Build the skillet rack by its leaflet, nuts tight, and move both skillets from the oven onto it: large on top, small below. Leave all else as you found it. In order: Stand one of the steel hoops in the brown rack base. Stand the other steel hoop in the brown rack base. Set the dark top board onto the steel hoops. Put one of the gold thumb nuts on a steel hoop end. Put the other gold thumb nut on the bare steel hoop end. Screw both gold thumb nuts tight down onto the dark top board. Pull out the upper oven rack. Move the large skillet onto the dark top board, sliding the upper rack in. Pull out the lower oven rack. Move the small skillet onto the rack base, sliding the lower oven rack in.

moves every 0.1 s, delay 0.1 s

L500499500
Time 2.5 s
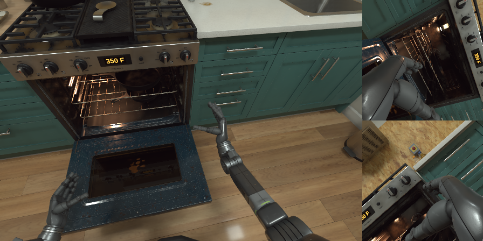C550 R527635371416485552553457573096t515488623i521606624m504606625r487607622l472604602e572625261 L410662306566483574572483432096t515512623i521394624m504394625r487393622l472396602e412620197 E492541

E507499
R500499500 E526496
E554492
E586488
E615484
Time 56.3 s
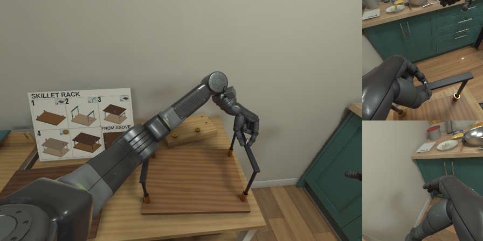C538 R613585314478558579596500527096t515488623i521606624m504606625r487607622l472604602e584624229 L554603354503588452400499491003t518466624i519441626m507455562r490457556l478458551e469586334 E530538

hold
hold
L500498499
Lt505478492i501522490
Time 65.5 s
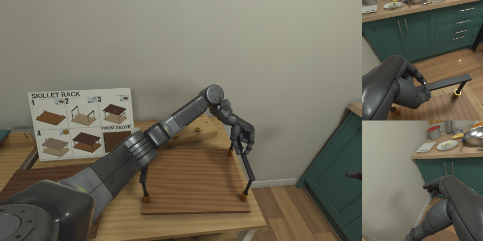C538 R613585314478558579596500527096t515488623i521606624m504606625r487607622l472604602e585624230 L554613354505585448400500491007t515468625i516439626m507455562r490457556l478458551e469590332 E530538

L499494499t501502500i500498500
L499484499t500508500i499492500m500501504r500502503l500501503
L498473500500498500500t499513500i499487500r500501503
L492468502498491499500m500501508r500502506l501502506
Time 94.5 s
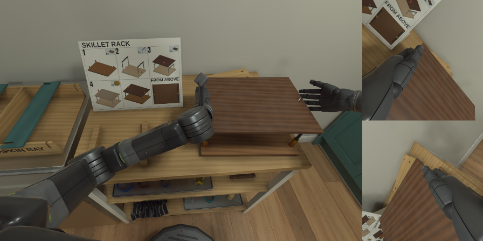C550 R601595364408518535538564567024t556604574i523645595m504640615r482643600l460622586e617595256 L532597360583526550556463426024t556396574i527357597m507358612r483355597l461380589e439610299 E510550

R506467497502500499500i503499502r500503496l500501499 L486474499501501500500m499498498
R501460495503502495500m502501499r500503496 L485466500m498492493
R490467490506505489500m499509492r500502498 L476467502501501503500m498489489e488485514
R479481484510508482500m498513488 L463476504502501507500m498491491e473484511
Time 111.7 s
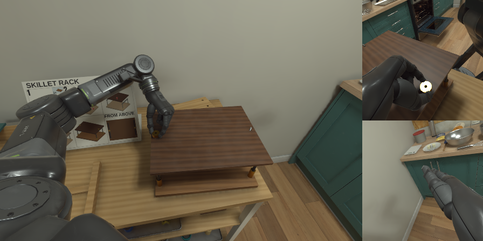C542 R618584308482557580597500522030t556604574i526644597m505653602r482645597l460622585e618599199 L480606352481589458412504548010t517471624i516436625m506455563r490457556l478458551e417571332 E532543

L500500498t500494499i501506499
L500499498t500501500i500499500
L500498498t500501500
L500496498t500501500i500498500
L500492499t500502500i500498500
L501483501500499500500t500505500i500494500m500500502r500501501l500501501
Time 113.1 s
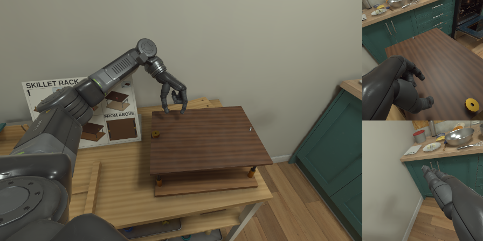C542 R618584308482557580597500522030t556604574i526644597m505653602r482645597l460622585e618599198 L499597378505589455400502493024t515481625i515426626m506457574r490460565l478461559e428569338 E532543

L529504539502473501500r500500501l501500501
L527508538501472500500
L526512537501472500500
L523518535501472501500
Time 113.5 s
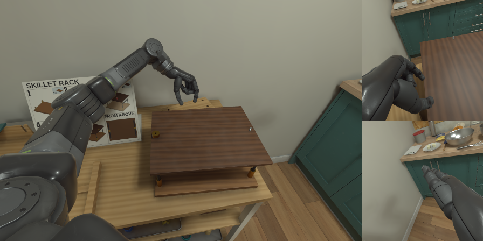C542 R618584308482557580597500522030t556604574i526644597m505653602r482645597l460622585e617599198 L510601392519589459408501460024t515481625i515426626m507457574r490460566l479461560e435569340 E532543

L521524533502472501500
L518532530502472501500
L516538528501472501500e509511499
L514542526501473501500e511511499
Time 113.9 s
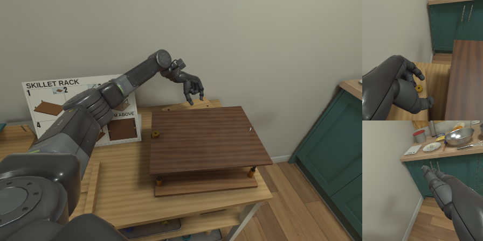C542 R618584308482557580597500522030t556604574i526644597m505653602r482645597l460622585e617599198 L519615407533590471434500425024t515481625i515426626m507457574r490460566l479461560e440573340 E532543

L512543525501474501500
L510538520501478501500
L508530515501482501500
L505517508501489501500
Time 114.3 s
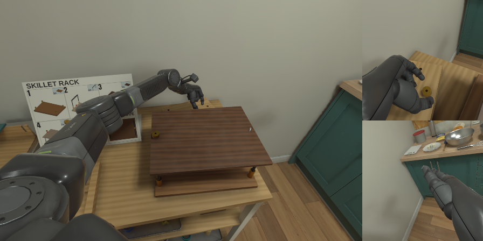C542 R618584308482557580597500522030t556604574i526644597m505653602r482645597l460622585e617599198 L523629415538590482458500409024t515481625i515426626m507457574r490460566l479461560e446578340 E532543

hold
hold
hold
hold
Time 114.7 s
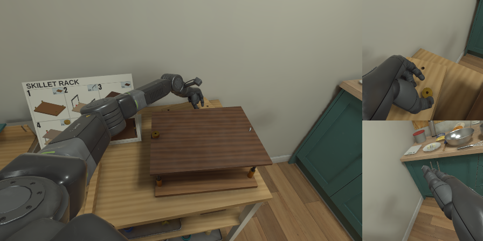C542 R618584308482557580597500522030t556604574i526644597m505653602r482645597l460622585e617599198 L523630416539591483459500409024t515481625i515426626m507457574r490460566l479461560e447578340 E532543

L499499499
L498499499
L498499498
hold
hold
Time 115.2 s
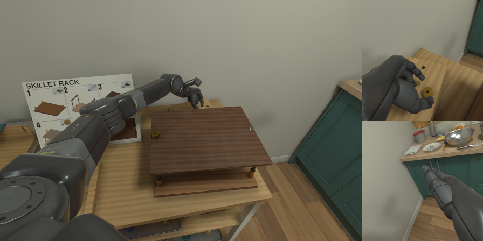C542 R618584308482557580597500522030t556604574i526644597m505653602r482645597l460622585e617599198 L523630416538591483459500409024t515481625i515426626m507457574r490460566l479461560e446578340 E532543

L500499499
hold
L500503499t500494500i500506500
L500509499
L500515499t500494500i500506500
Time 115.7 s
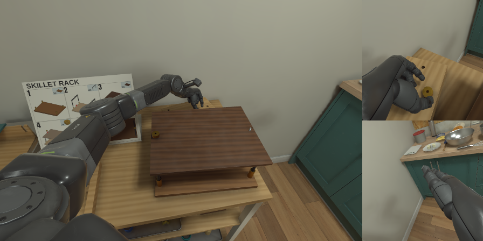C542 R618584308482557580597500522030t556604574i526644597m505653602r482645597l460622585e617599198 L523632416538591483459500409019t515477625i515430626m507457574r490460566l479461560e447579340 E532543

L499517499t500495500i500506500
L499514499t500495500i500506500
Lt499495500i500506500
Lt500499499i500502499
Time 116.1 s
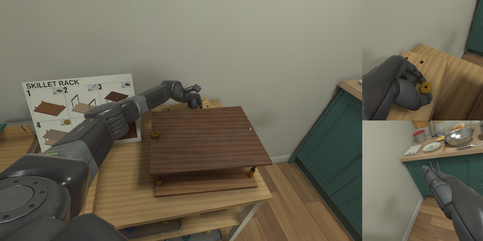C542 R618584308482557580597500522030t556604574i526644597m505653602r482645597l460622585e617599198 L523637415539591483459500409012t515473625i515435626m507457574r490460566l479461560e449582339 E532543

Lt500491497i501509497m500500499r500500499l500500499
Lt502483495i503517494m500500497r500500497l500500497
Lt502478493i504521493
Lm500500497r500500497
L500497499t502479493m500500497r500500497l501500497
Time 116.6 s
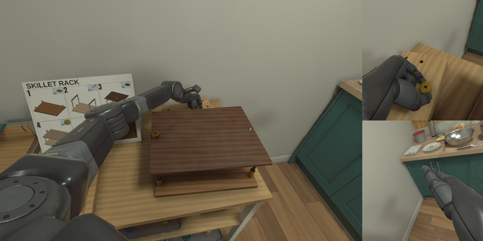C542 R618584308482557580597500522030t556604574i526644597m505653602r482645597l460622585e617599198 L523638415538591483459500409010t515471624i517437625m507456572r490460563l479461557e449582339 E532543

L500488499i502521492m500500497
L500478499m500500497r500500497
L500470496m500500497r500500497l500500498
L502467492
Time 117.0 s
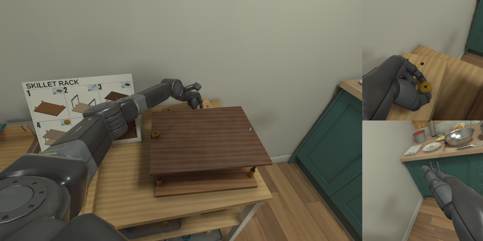C542 R618584308482557580597500522030t556604574i526644597m505653602r482645597l460622585e617599198 L523632415538591483459500409009t515471624i516437625m507456568r490460560l479461555e446579339 E532543

L505461485500501500500t504479493m500500497r500499498l500500498e483483503
L509455479e482480503
L511450474500502500500m500500497r500499498l500499498
L513452472499502500500
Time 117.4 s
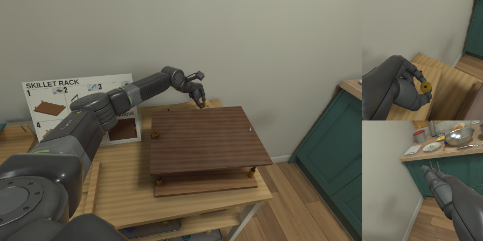C542 R618584308482557580597500522030t556604574i526644597m505653602r482645597l460622585e617599198 L526616409538591483459500409009t516471624i516437625m507456565r491460558l479461553e439572341 E532543

L517457469499503500500
L522463465500503499500m500499499r499498499l500499499
L528474461500504500500
L533483458500506500500
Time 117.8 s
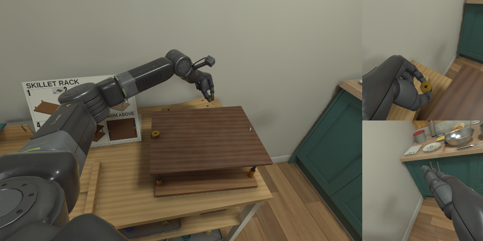C542 R618584308482557580597500522030t556604574i526644597m505653602r482645597l460622585e617599198 L533600396538591482455501411010t516471624i516437625m507456563r490459556l478459551e438567341 E532543

L534492455499508500500e512497503
L533495454500509500500
L532496454500509500500
L531498455500509500500
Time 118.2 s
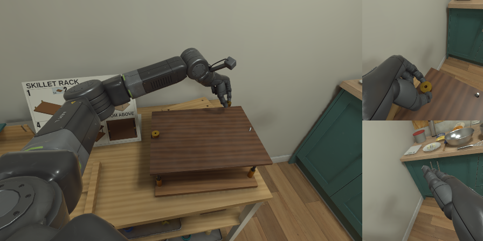C542 R618584308481557580597500522030t556604574i526644597m505653602r482645597l460622585e617599198 L549597376535591477445500417010t516471624i516437625m507455563r490458556l478459551e443567343 E532543

L526502462499508500500
L521506470500507500500
L512513483
L504516492500502499500
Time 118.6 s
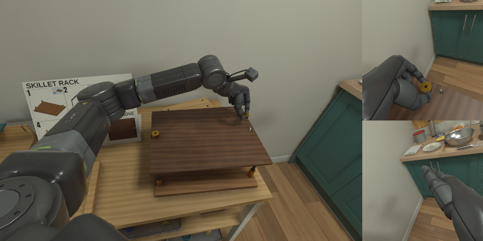C542 R618584308482557580597500522030t556604574i526644597m505653602r482645597l460622585e617599199 L557598364533591474437500422010t516471624i516437625m507455563r490458556l478459551e449569343 E532543

L499512499
L498504500
hold
hold
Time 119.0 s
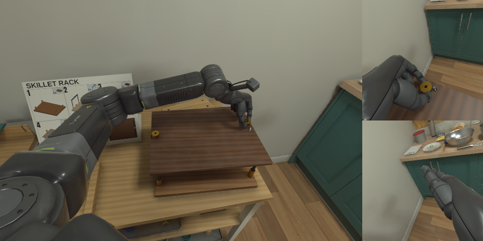C542 R618584308482557580597500522030t556604574i526644597m505653602r482645597l460622585e617599198 L558603363533591473437500423010t516471624i516437625m507455563r490458556l478459551e449571342 E532543

hold
L502499497499500499500
L505500494498500497500
L507500492498500496500
L507500493498500496500e503501500
